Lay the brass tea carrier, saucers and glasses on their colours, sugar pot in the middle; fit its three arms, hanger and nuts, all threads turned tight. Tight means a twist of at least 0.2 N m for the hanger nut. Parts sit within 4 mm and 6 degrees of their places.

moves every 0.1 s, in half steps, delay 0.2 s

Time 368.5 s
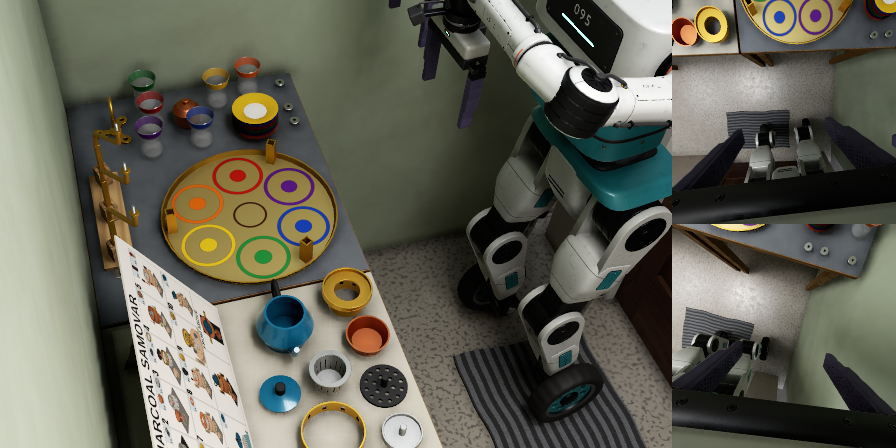C550 R550779625500600500459500591128e591665668 L563767554500600500459500591128e598707488

hold
B500500504
B500500515
B500500529
R500500497 L500500497 B500500543
B500500555
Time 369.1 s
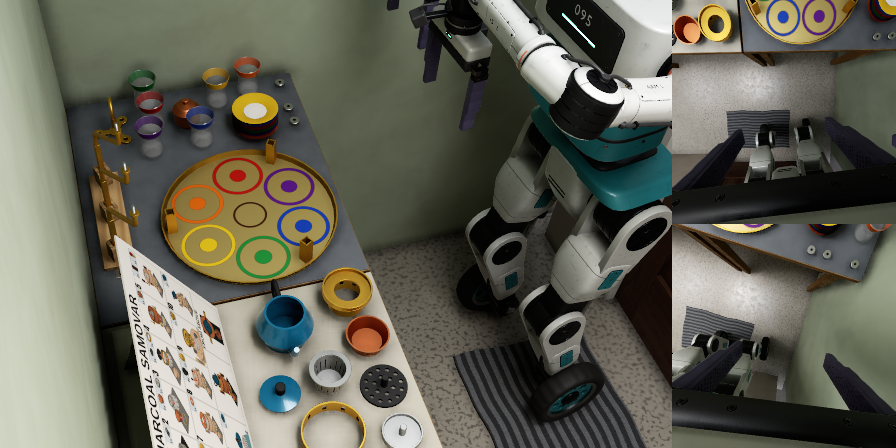C550 R549779622500600500457500590128e589665667 L564767552500600500457500590128e600707487

B500500564
R499500499 L501500499 B500500570
B500500572
B500500571
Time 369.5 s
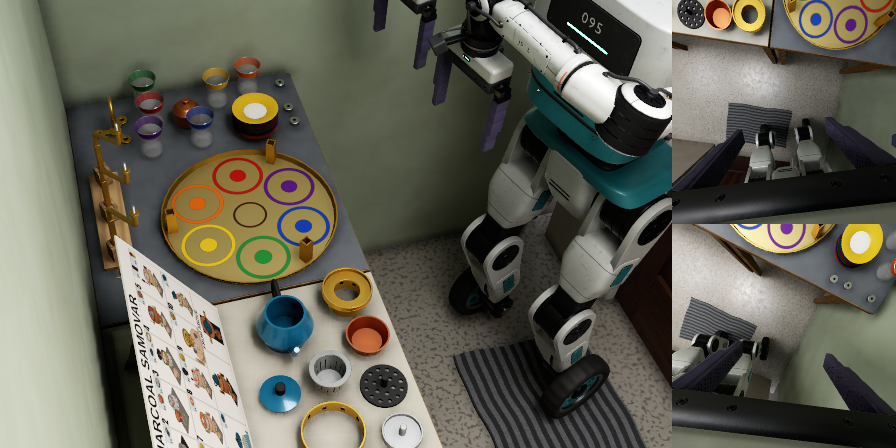C550 R543779603500600500442500581128e576665656 L570767536500600500442500581128e616707480

B500500567
B500500560
B500500550
B500500538
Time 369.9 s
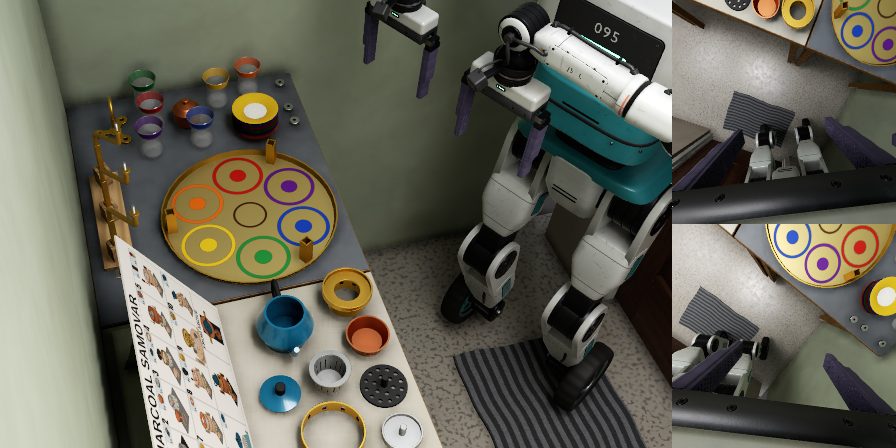C550 R541779579500600500426500567128e562665637 L582767520500600500426500567128e639707475

R500500503 L499500501 B500500524
hold
R500500503 B507500501
L499500501 B518500499
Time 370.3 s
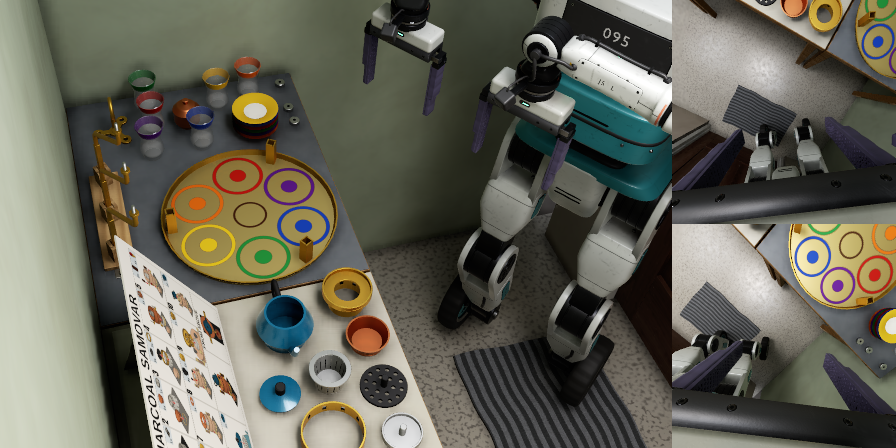C550 R542779568500600500419500559128e556665626 L588767513500600500419500559128e652707474

B531500499
B542500499
B551500499
B558500500
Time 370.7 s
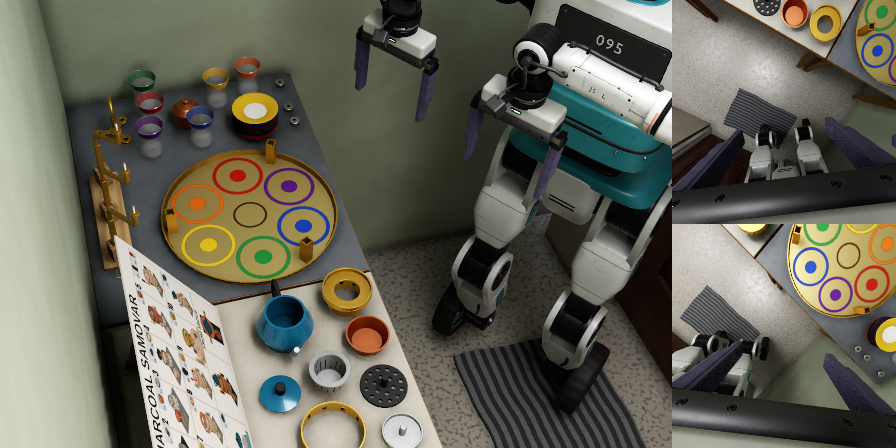C550 R535779560500600500420500560128e549665617 L581767504500600500420500560128e644707464

B562500500
B563500499
B562500499
B558500499
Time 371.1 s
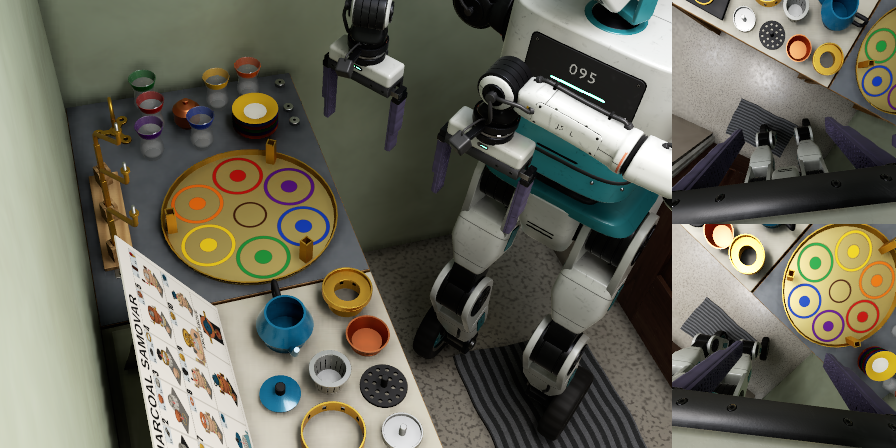C550 R521779541500600500420500560128e537665602 L567767486500600500420500560128e633707449

B551500499
B543500499
B532500500
B520500500
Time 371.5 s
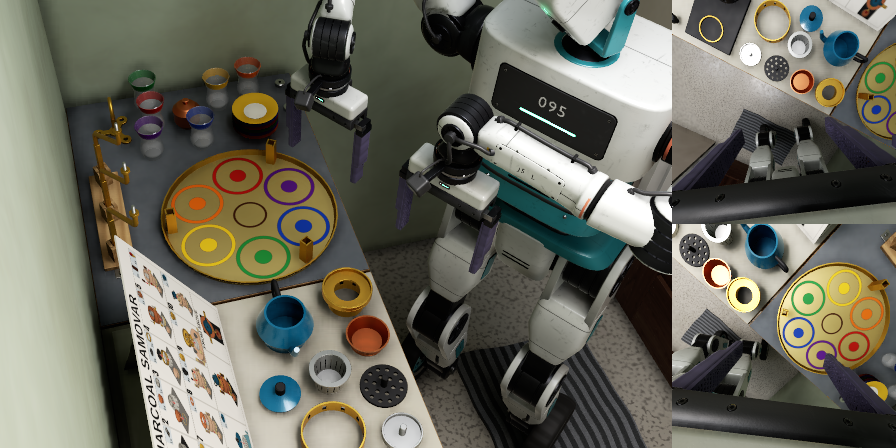C550 R506779521500600500420500560128e522665581 L552768466500600500420500560128e617707428

B508500499
B501500491
B499500476
L499500501 B499500459
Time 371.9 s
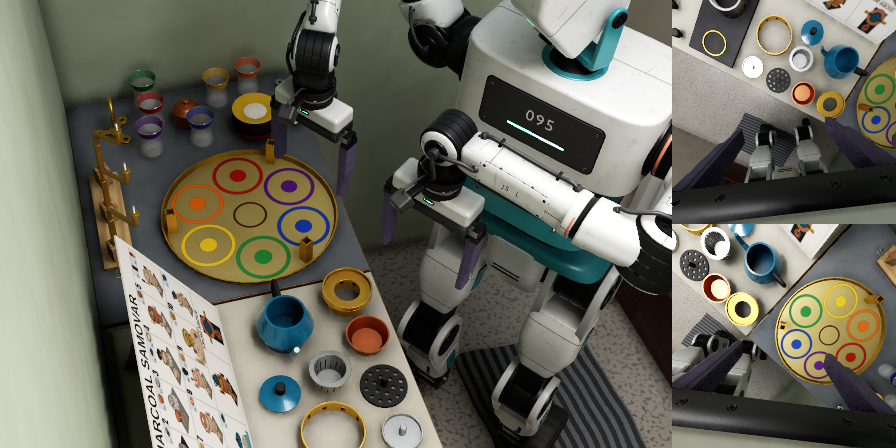C550 R502779516500600500420500560128e516665573 L547768460500600500420500560128e611707420

R497500503 B500500446
L497500503 B501500437
B501500433
B500500434
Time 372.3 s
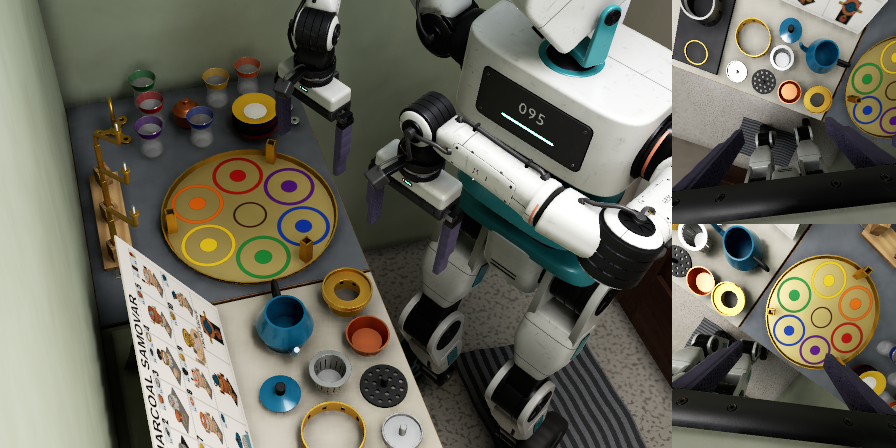C550 R502779531500600500429500570128e522665584 L539767470500600500429500570128e599707421

B500500440
B500500450
L501500499 B500500464
R500500497 B500500480
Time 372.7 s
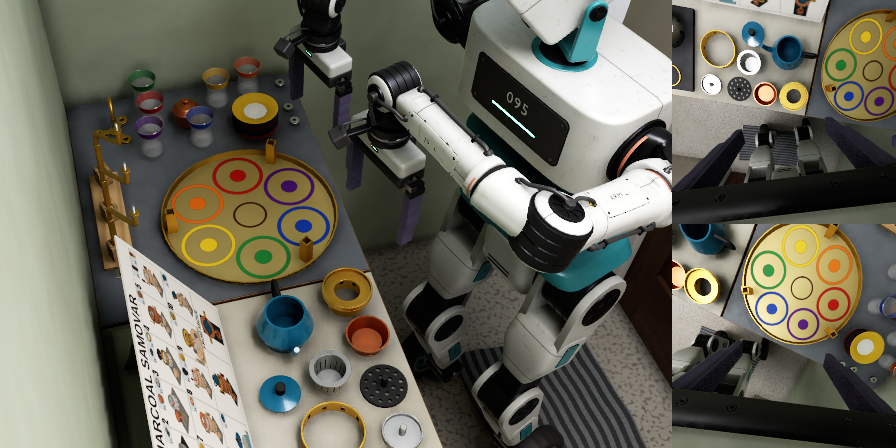C550 R504779552500600500444500583128e535665601 L529767485500600500444500583128e578707426

hold
R500500497 L501500496
hold
L500500500
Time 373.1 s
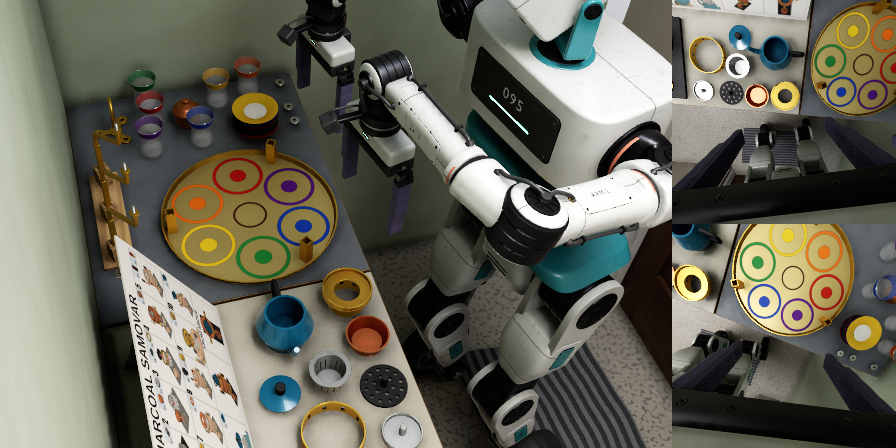C550 R506779558500600500448500585128e541665606 L527767490500600500448500586128e570707429

hold
hold
hold
R504488490496494499500e498514526 L510502490500498500500
R508470480489484497500e499534557 L523504478500494500500
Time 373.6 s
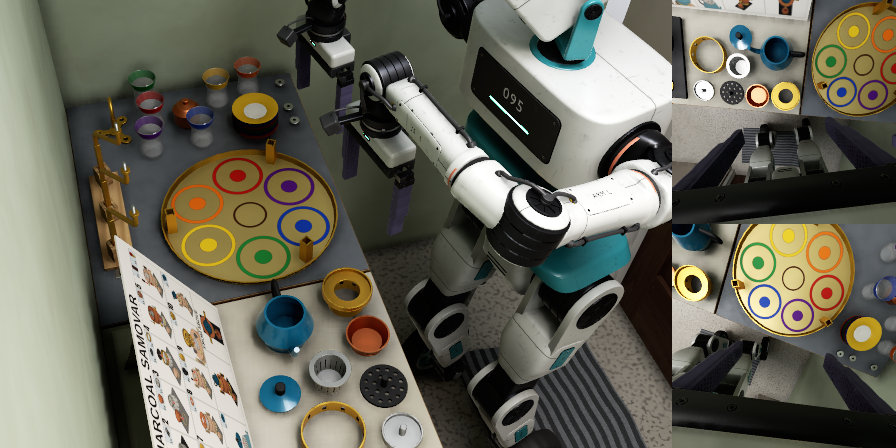C550 R505779557500600500448500585128e540665606 L527767489500600500448500585128e571707428

R515444470482472496500e495562589 L544506459500488500500
R522422465479460496500e493582601 L562508443500486500500
R525406479480454503500e508576585 L570510434500484500500
R527400498483452509500e530556567 L574510430499482499500
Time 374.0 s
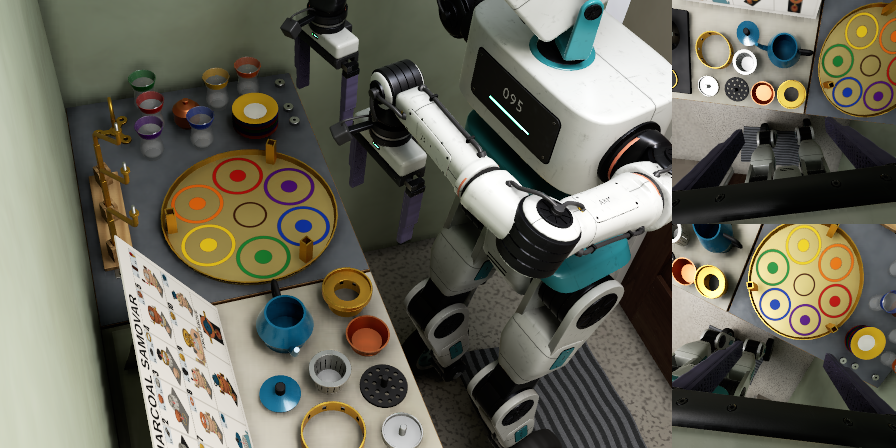C550 R507772554502600492438507578128e540672617 L532768484499600500444500583128e575707422

R529402519489456517500 L576510428500482497500
R528406535494462524500 L574510430500482497500
R525410549497468530500 L574512430499482499500
R523416557497476535500 L574510430499482499500
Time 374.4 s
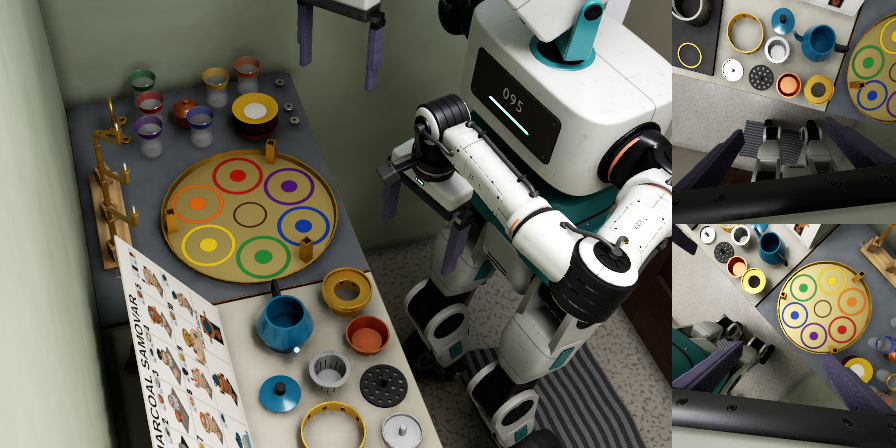C550 R513751552499598480415510552128e546686634 L548771469499600500434499575128e591709407

R522424564497486538500e565562545 L574510430500482497500
R522430567495492540500e575562537 L574510430500482497500
R520440569493498540500e570576533 L573510431499482499500
R518450569490502540500e560588527 L565510437499484499500
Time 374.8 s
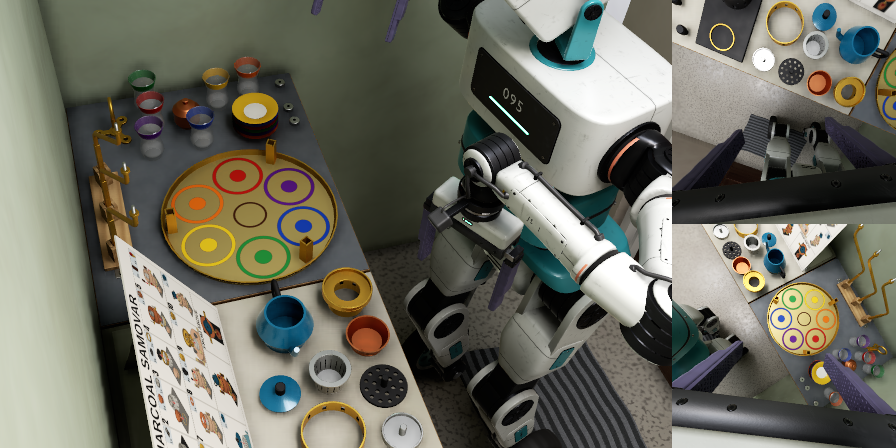C550 R518732564477594475407487535128e558700644 L563773453499600500424499565128e613714397

R509462572490502537500e567592519 L547506453499488499500
R499476571488502533500e563602512 L532504469499492499500
R479498566487498526500e535608503 L514502485e518508501
R458520556491492519500e513602495 Le501498501
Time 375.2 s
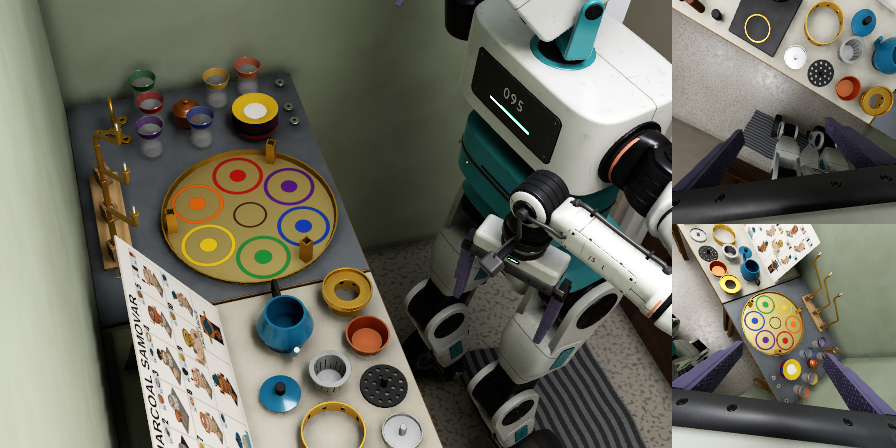C550 R522721579451581468415462536128e573719650 L577775440499600500417499556128e636719393

R438544543497488509500 L497500500
R427562530504486498500
R427574519508486491500
R431584515510490487500
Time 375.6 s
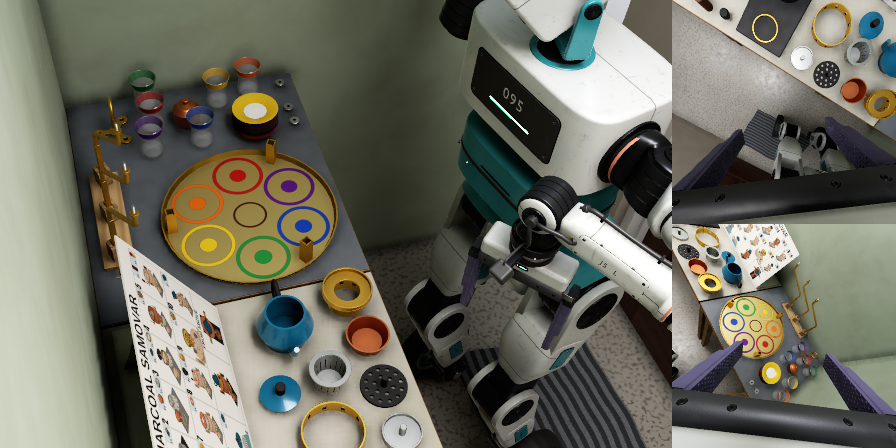C550 R514724591442570459419453534128e577741650 L579775438500600500416500554128e639719394

R438592513510496487500
R445596514508502486500
R454600517508508486500
R458602521507516484500e511498500
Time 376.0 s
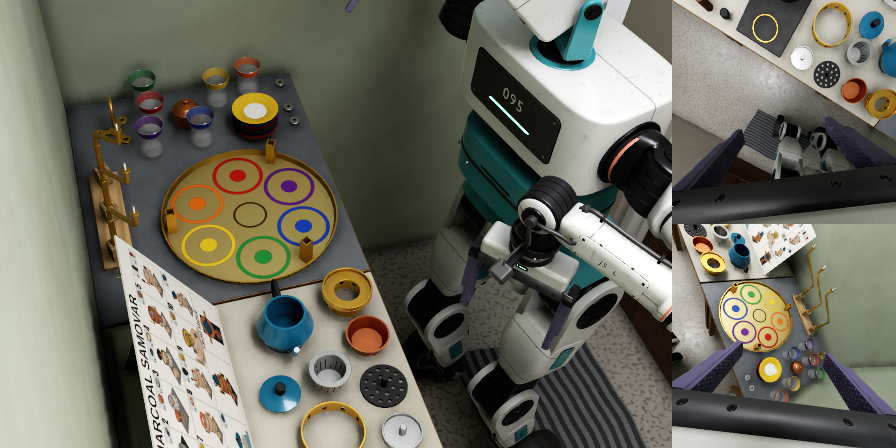C550 R499741595452577458412458524128e576744649 L579775438500600500416500554128e638719394

R463604525502524486500e516502498
R466604531500534486500e525500499
R470602535495548485500e521496498
R470598535492556482500e510492501
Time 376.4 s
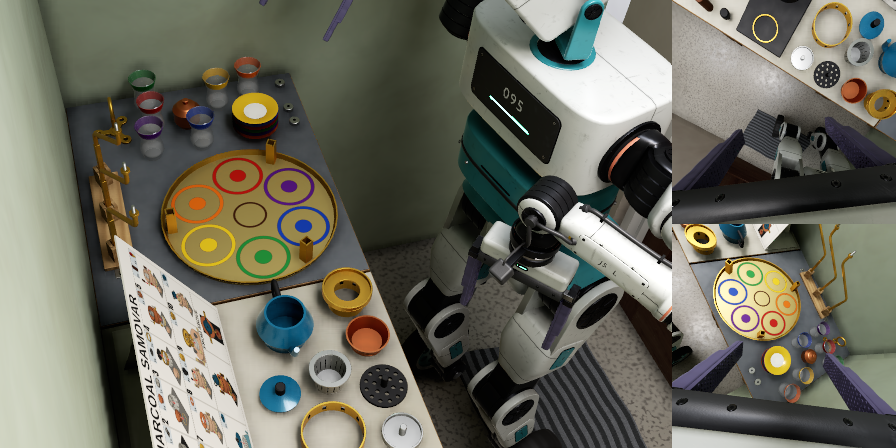C550 R490763599457583465411468532128e578744649 L579775438500600500416500554128e638719394

R467592532489560476500e482486505
R463586525489562471500e449478507
R461580512496558463500e410472505
R460574501503554456500
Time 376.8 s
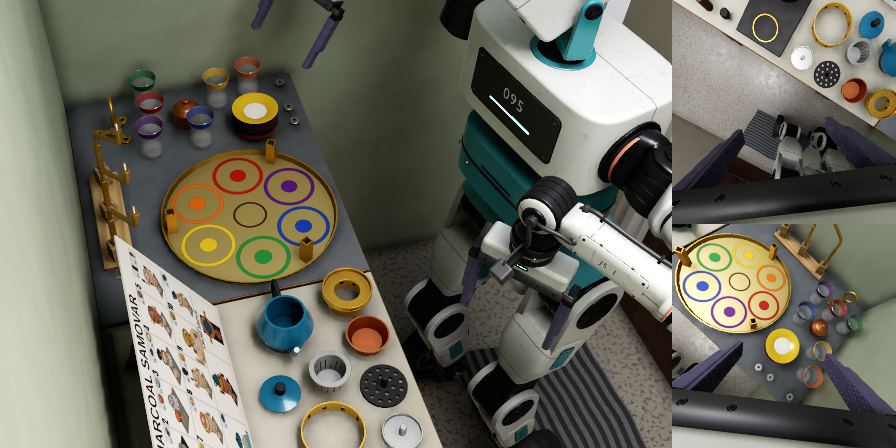C550 R483784606459588476426483565128e578742649 L579775438500600500416500554128e638719394

R463568487511548453500
R468566475517540456488
R477568475516528466500
R485570481511516477500
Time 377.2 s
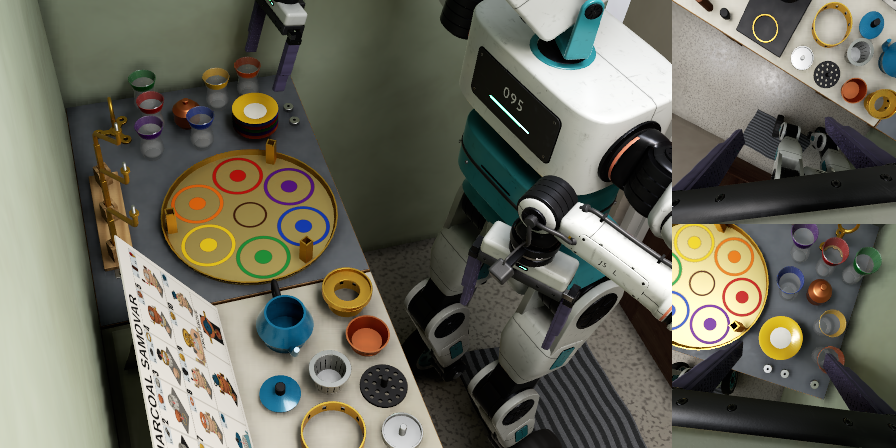C550 R474800607481598490456501590128e553735649 L579775438500600500416500554128e638719394

R494558489505506489500
R498540496
R500520500
hold
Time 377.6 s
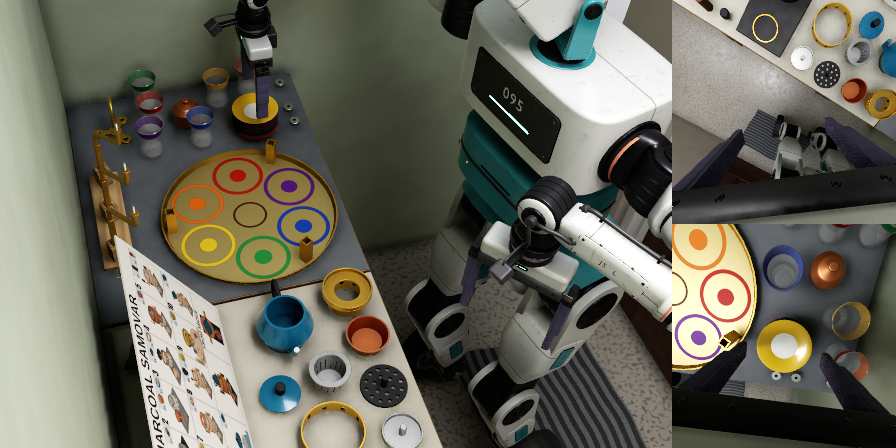C550 R470816602501600500470500595116e532731641 L579775438500600500416500554128e638719394

hold
hold
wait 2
R500510500
R499522501501502501500
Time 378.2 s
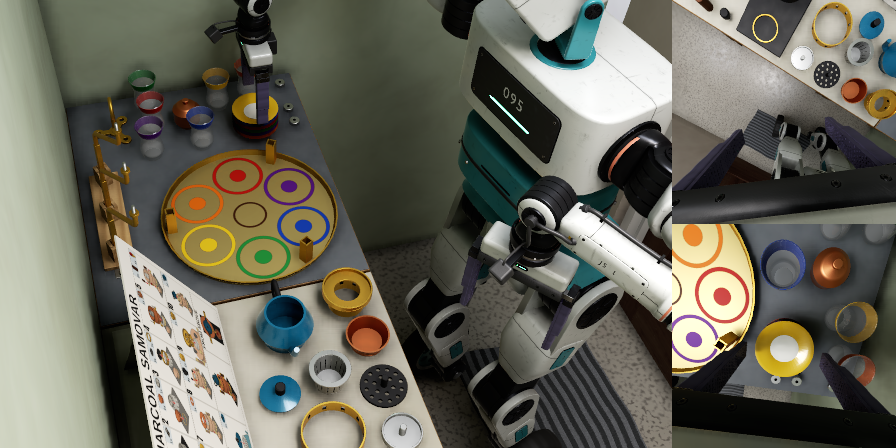C550 R470817603500600500469500595116e532731641 L579775438500600500416500554128e638719394

R499526501
R499522499500500500500
R501514499
hold
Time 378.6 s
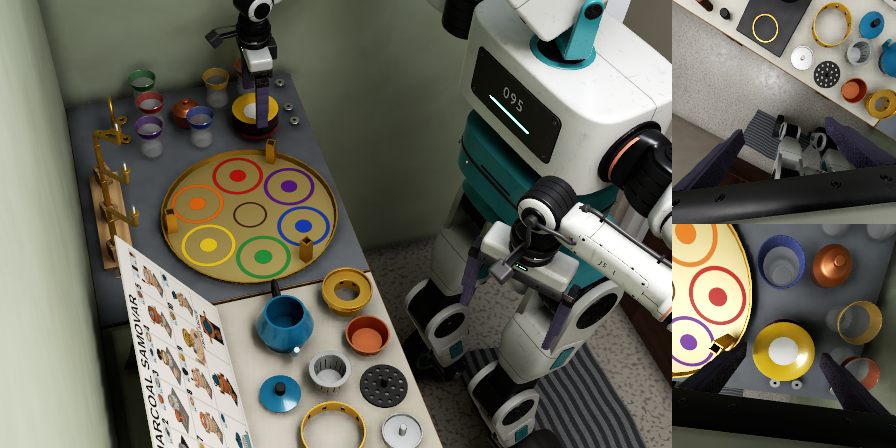C550 R470821603500600500470500595116e531731641 L579775438500600500416500554128e638719394

hold
R500500500500500500476
hold
hold
hold
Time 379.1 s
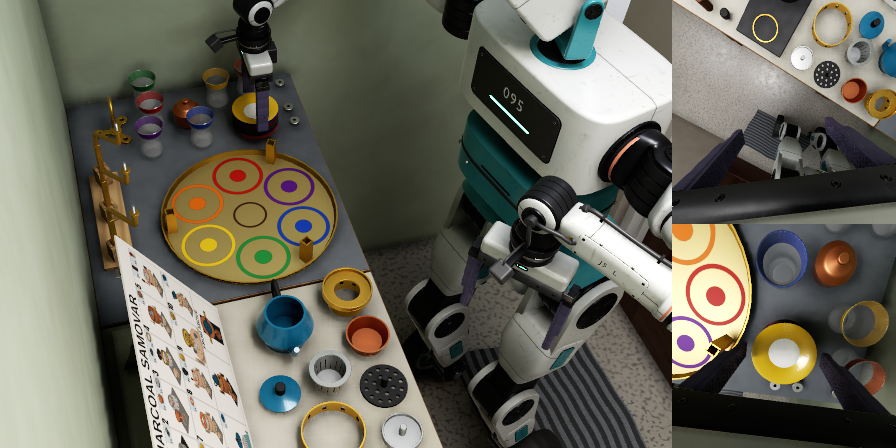C550 R470823603500600500470500595116e530731640 L579775438500600500416500554128e638719394

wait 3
R500500500500500500492
hold
hold
R499488499
R498478493
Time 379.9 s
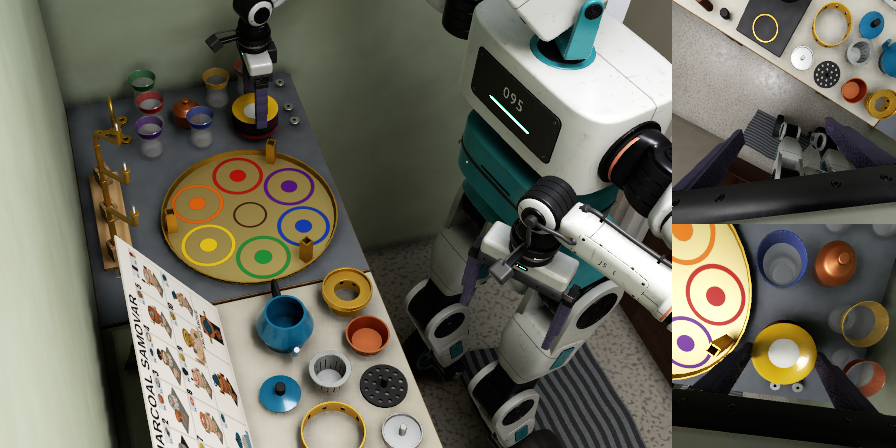C550 R470823603500600500470500595099e530731640 L579775438500600500416500554128e638719394

R496468472
R490466447
R485474420
R482486400
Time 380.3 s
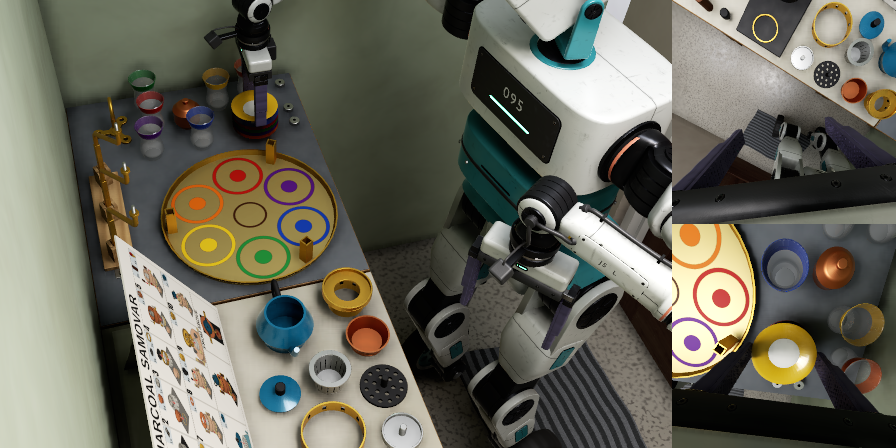C550 R470819600500600500470500595099e530731640 L579775438500600500416500554128e638719394

R481496394
R481500397
R482506403e440494438
R483512407e444494437
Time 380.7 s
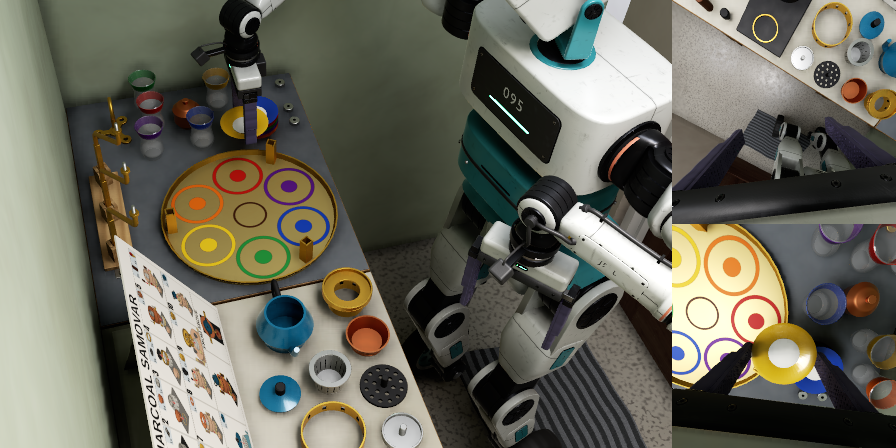C550 R466815580500600501470499595099e518730631 L579775438500600500416500554128e638719394

R483514410e450498434
R483514413e457502432
R483514413e460502429
R485516414
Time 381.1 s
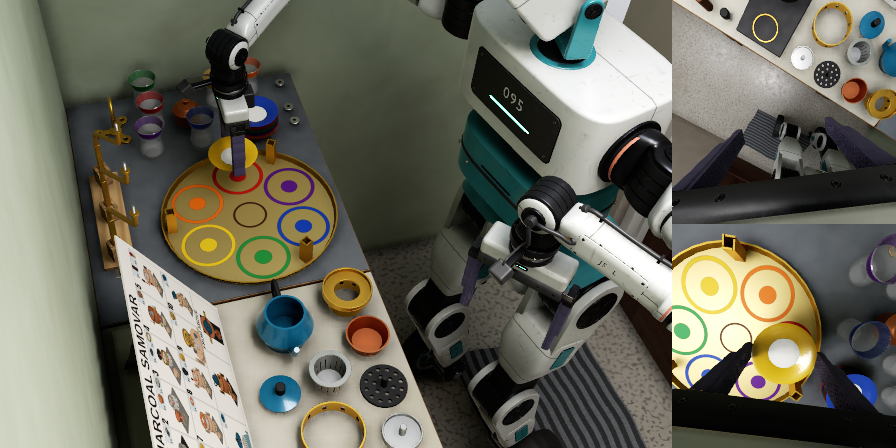C550 R462818560500600501470499595099e505729617 L579775438500600500416500554128e638719394

R485516414
R483516413
R483516413
R483516416
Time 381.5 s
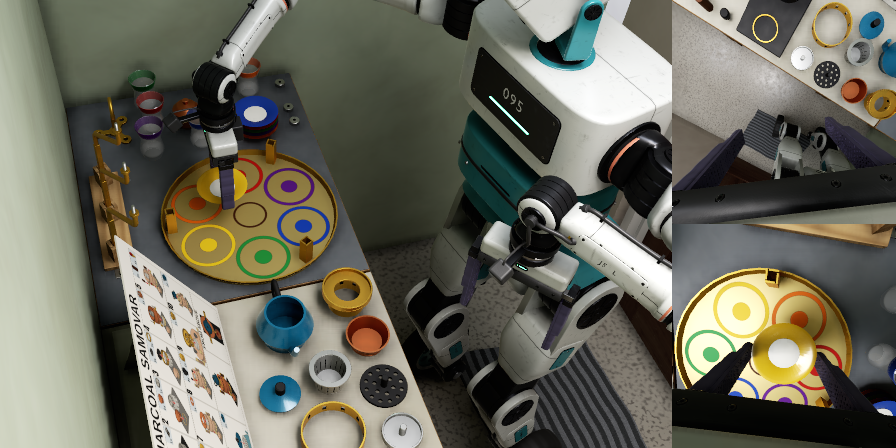C550 R458821541500600501470499595099e497731600 L579775438500600500416500554128e638719394

R487522427
R491532442
R493532466
R497524486
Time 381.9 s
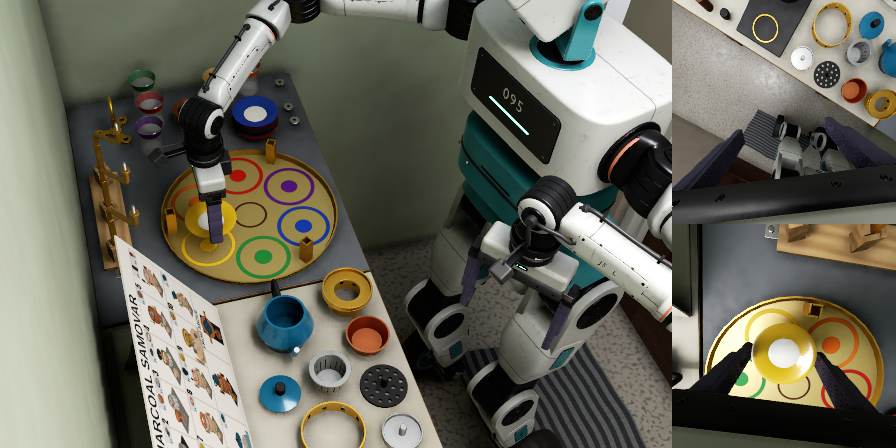C550 R454825523501600501470499595099e493734582 L579775438500600500416500554128e638719394

R500512497
hold
R499500501
hold
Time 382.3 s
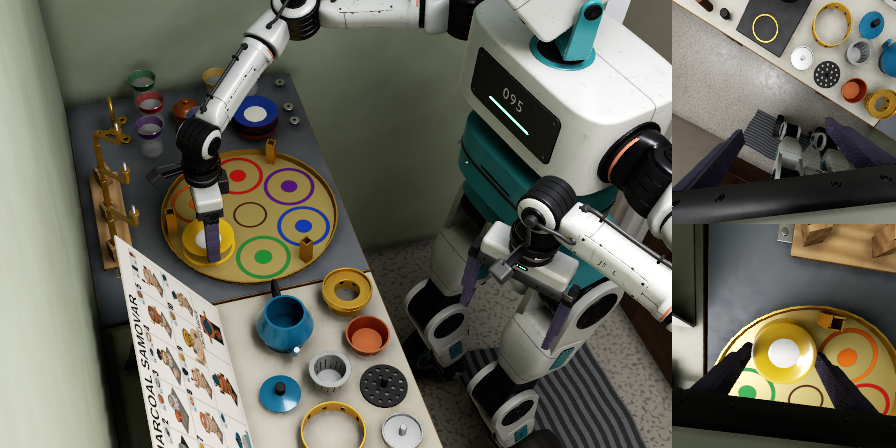C550 R453831518500600500470500595099e492738577 L579775438500600500416500554128e638719394

hold
R500504500e500494497
R500510500
R500512500
R499512501500500500510
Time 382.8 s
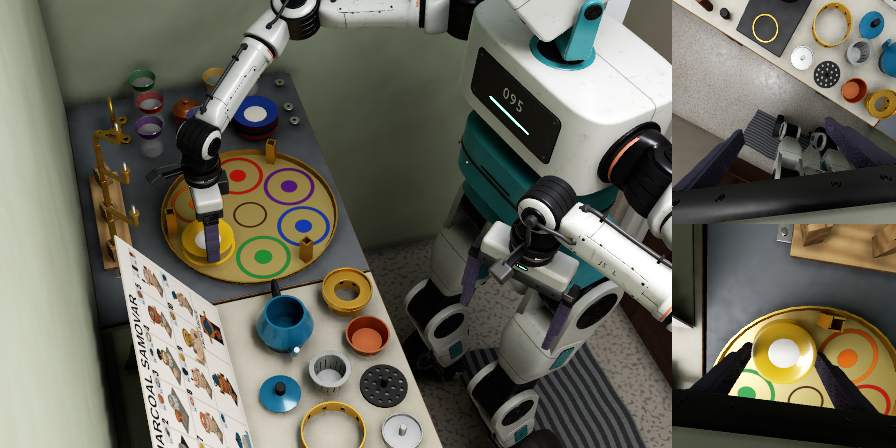C550 R453831518500600500470500595099e492738577 L579775438500600500416500554128e638719394

R499506501500500500508
hold
hold
hold
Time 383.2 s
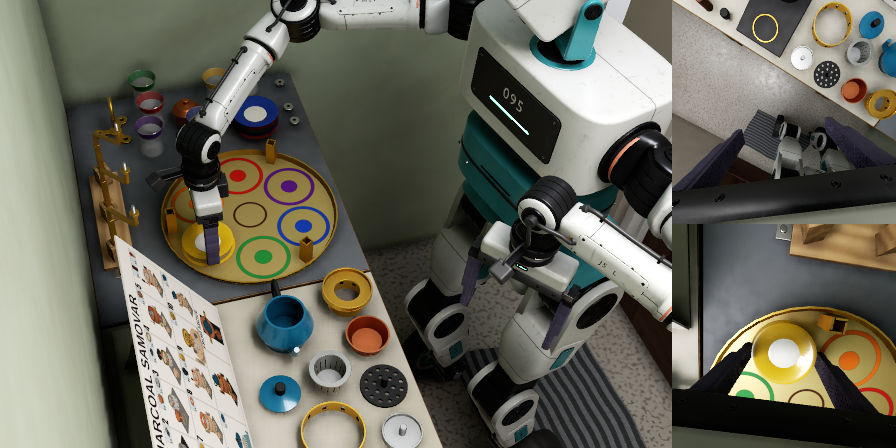C550 R453833518500600500470500595104e492738576 L579775438500600500416500554128e638719394

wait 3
R500490500
R500476500
R500454500
R502440504
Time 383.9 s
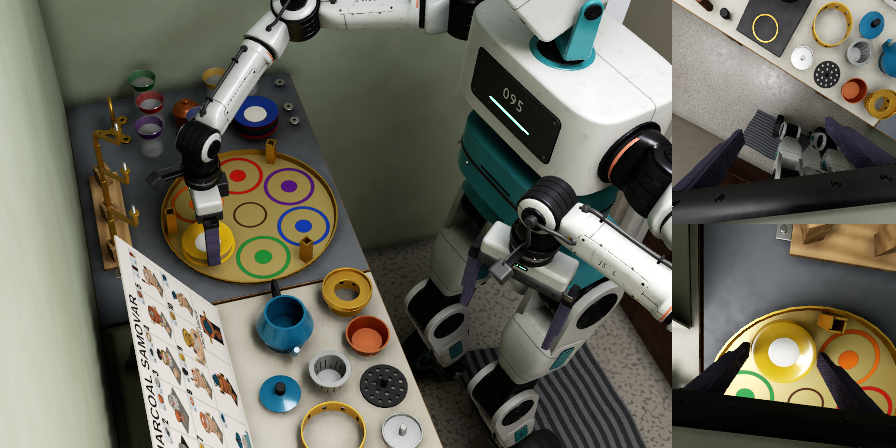C550 R453832518500600500470500595107e492738576 L579775438500600500416500554128e638719394

R505440521500504500500
R507448545500508500509
R512464572500514500500e509474575 L500500500
R518480591500516500500e517480590
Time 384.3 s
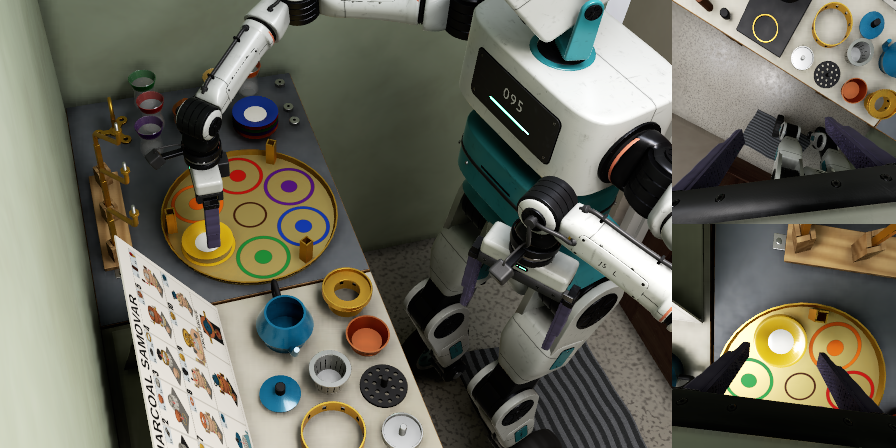C550 R454820521499600500472500596107e492733581 L579775438500600500416500554128e638719394

R520488601500518497500e525486595 Le499498501
R520488604500518497500
R520488604501518499500
R520488604501518499500
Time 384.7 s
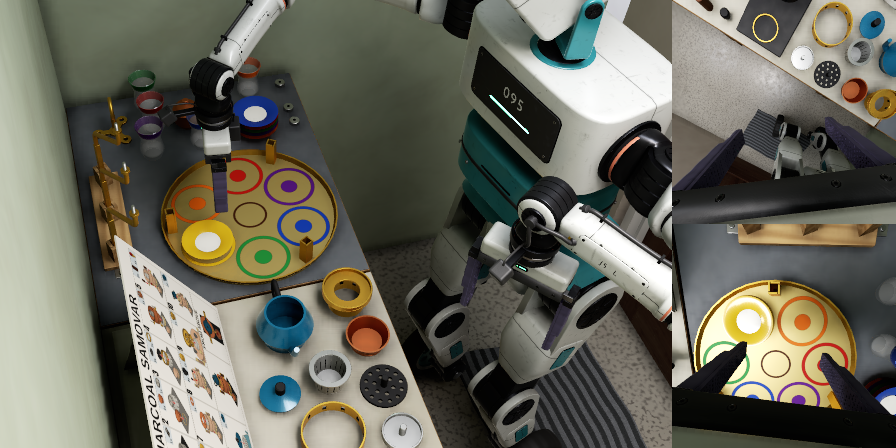C550 R458815541500600500484500599116e497728600 L579775438500600500416500554128e638719394

R519488603501518499500
R517490604500518500500
R519492603501518499500
R519494603501518499500
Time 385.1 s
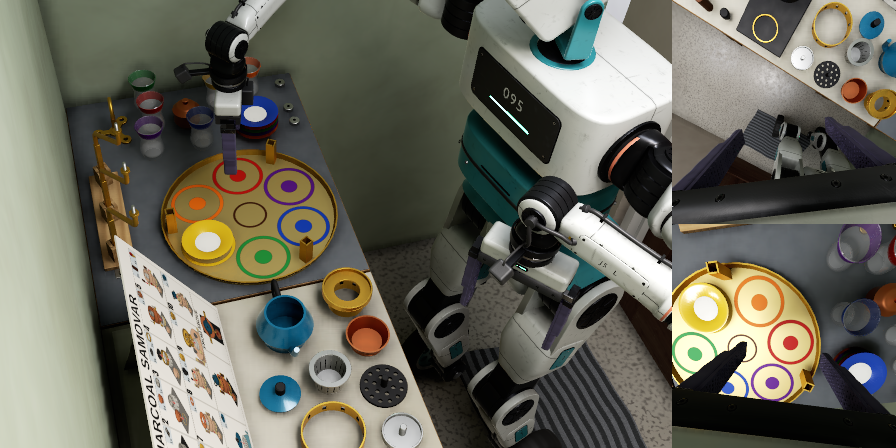C550 R462812564500600500498500600116e507728619 L579775438500600500416500554128e639719394

R517500601500518500500
R520510601501518499500
R518524591501516499500
R514536579501514499500
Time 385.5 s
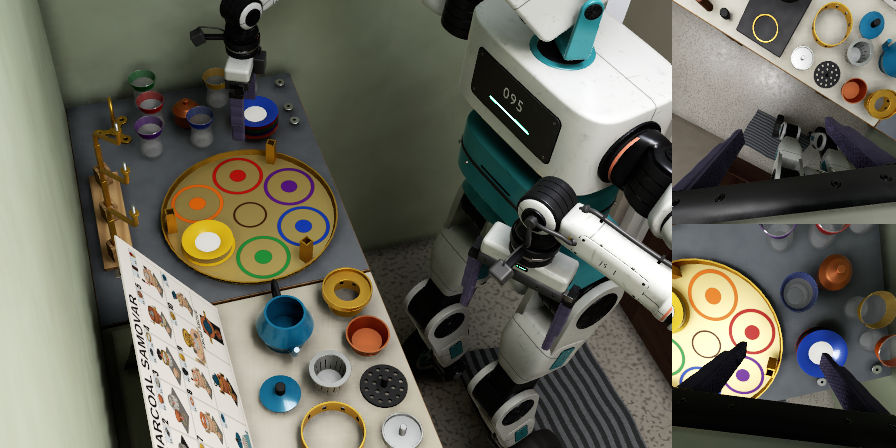C550 R467812587500600499512501599116e521730634 L579775438500600500416500554128e639719394

R510536556501510501500
R507526534501506501500
R503512517
hold
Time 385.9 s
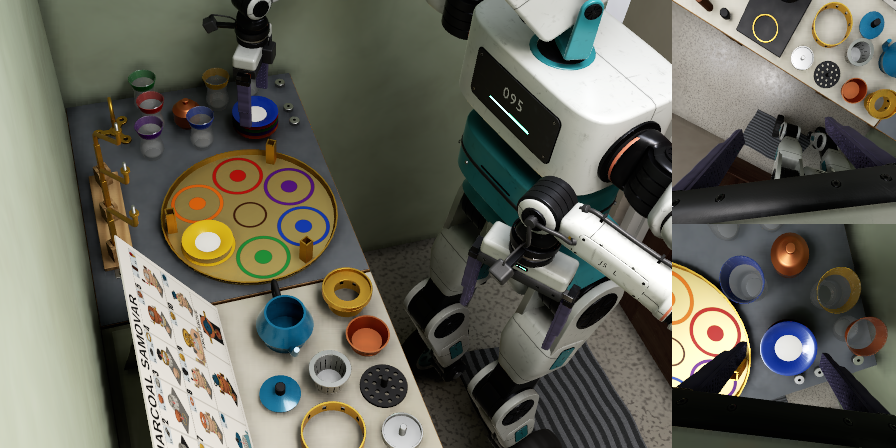C550 R470819601500600500521500598116e531731640 L579775438500600500416500554128e639719394

hold
hold
R499512499
R499524499500502500500
R500528500
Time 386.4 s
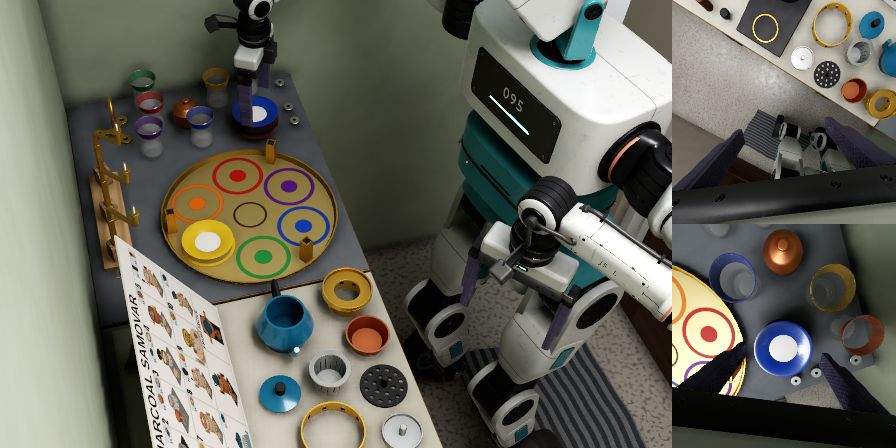C550 R470820603500600500521500598116e532731641 L579775438500600500416500554128e638719394

R500524500
R500514500
hold
hold
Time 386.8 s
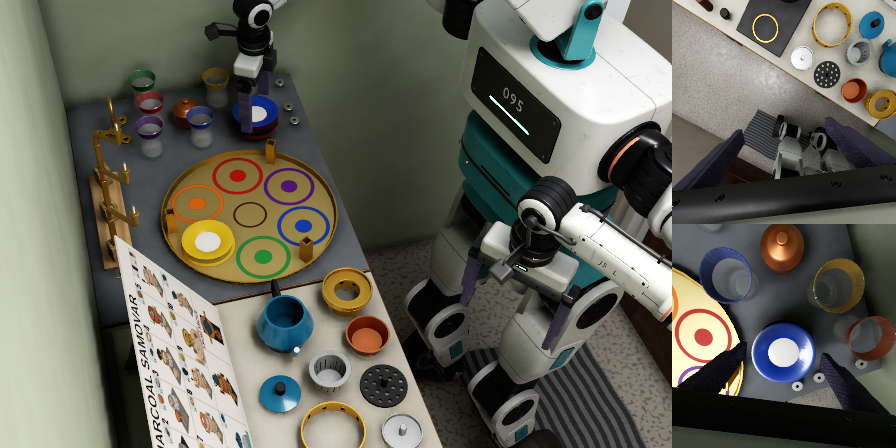C550 R470825603500600500522500598116e530731640 L579775438500600500416500554128e638719394

R500500500500500500476
hold
hold
hold
hold
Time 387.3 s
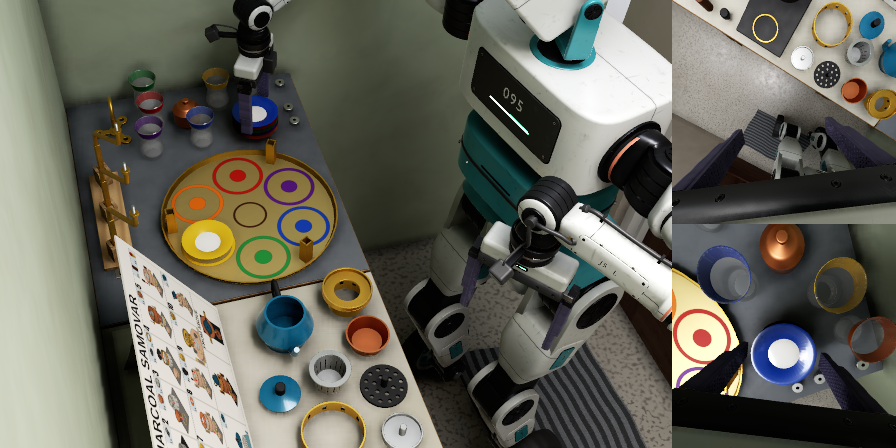C550 R470826603500600500522500598101e530731640 L579775438500600500416500554128e638719394

hold
R500500500500500500492
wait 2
R501488499
R503476494
R509462479
R519456457
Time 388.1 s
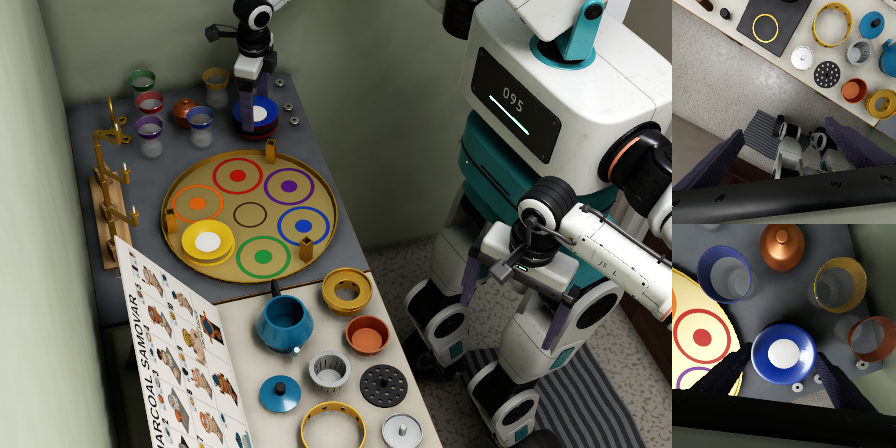C550 R470825603500600500522500598099e530731640 L579775438500600500416500554128e638719394

R531464433
R539476413
R541488404
R544496401
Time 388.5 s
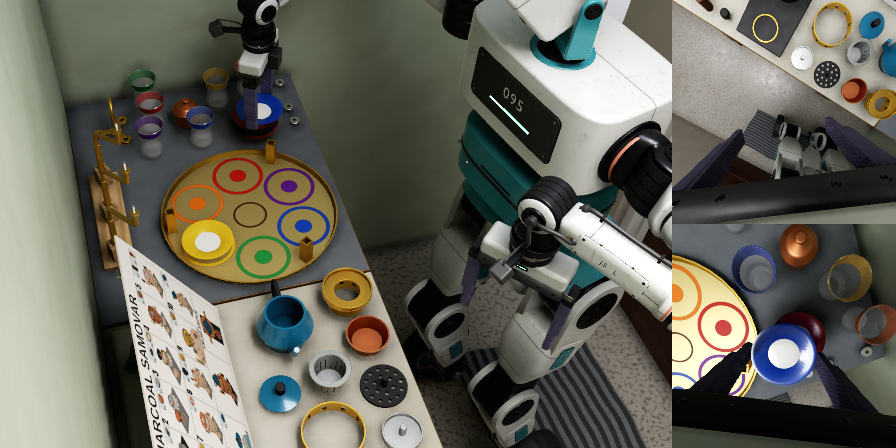C550 R474817594499600500522500597099e530730640 L579775438500600500416500554128e638719394

R544500401
R542502403e448494456 Le499500501
R540510408e445492451
R536514413e447494445
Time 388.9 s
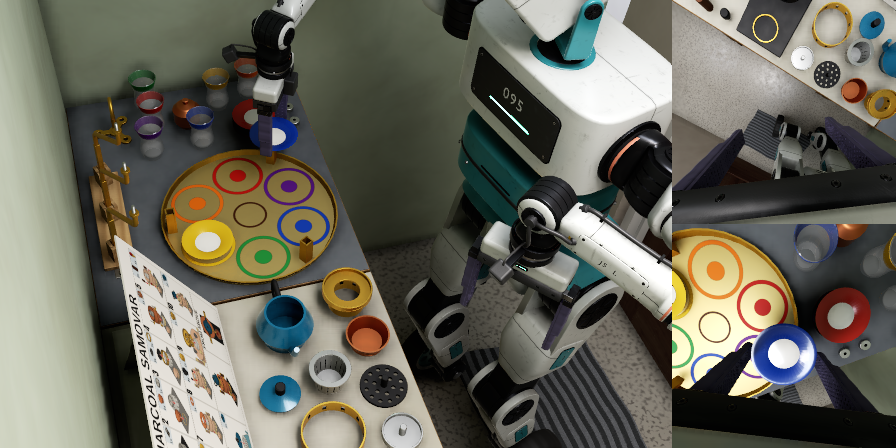C550 R483815572499600501522499598099e521731634 L579775438500600500416500554128e638719394

R537522420e449498441
R535524423
R535528423
R532528426
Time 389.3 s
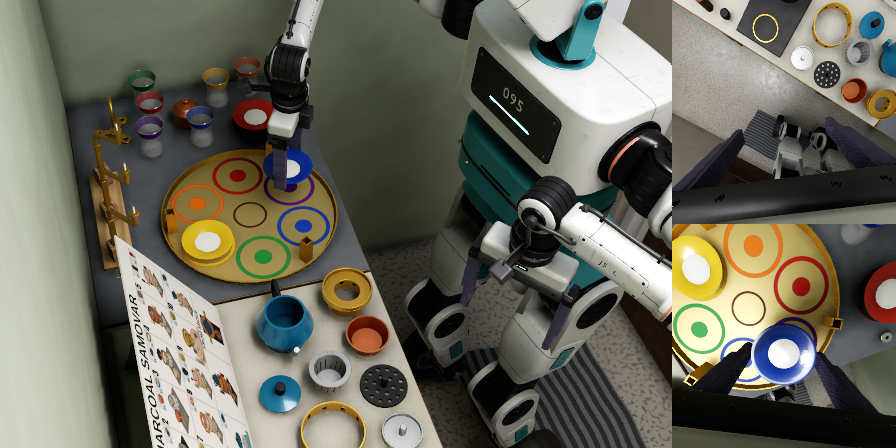C550 R491818553500600501522499597099e509729622 L579775438500600500416500554128e638719394

R528534436
R523538450
R513534471
R505526489e494506486
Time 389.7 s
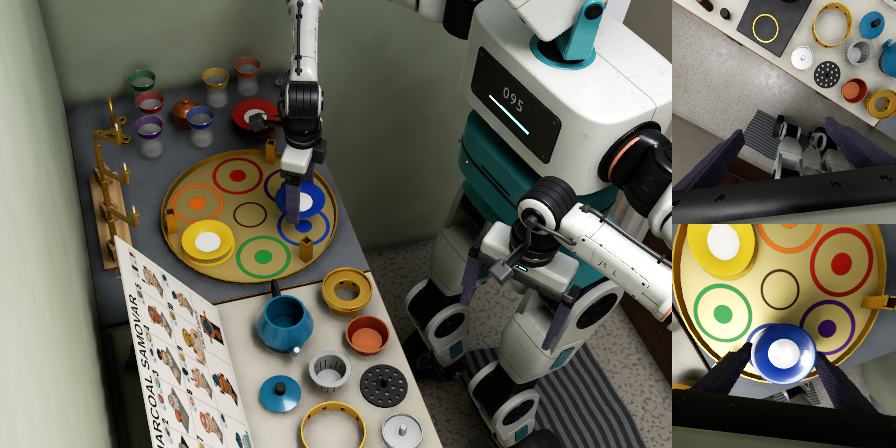C550 R498825537500600501522499597099e500732607 L579775438500600500416500554128e638719394

R500514497
hold
hold
hold
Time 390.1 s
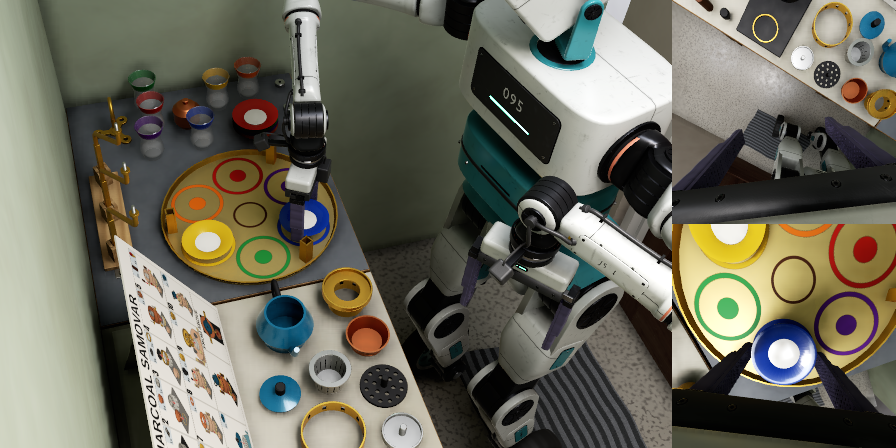C550 R499831533500600500522500597099e497734602 L579775438500600500416500554128e638719394

R500504500
R500510500
R500512500
R500512500500500500510
R500506500500500500508
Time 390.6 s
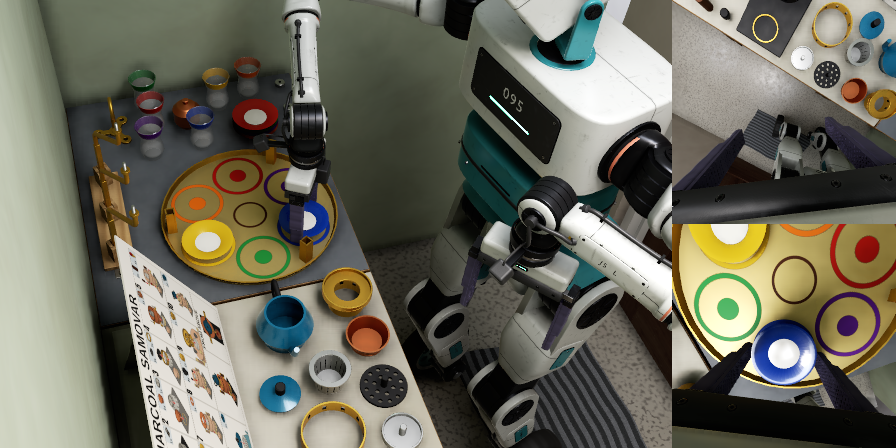C550 R499832533500600500522500598099e497735601 L579775438500600500416500554128e638719394

hold
hold
hold
hold
